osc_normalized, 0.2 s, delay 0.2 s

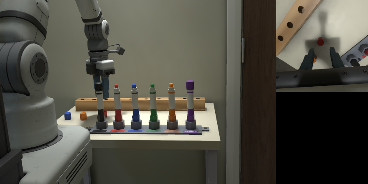R 519 -51 87, -1 0 -100, -67 -75 1, 37. Base. Camera -590 -374 353, 96 17 -23, 16 -99 -5

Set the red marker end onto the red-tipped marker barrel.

[0.000, -0.001, -0.030, 0.004, 0.003, 0.103, 0.33, 0.000, 0.000, 0.000]
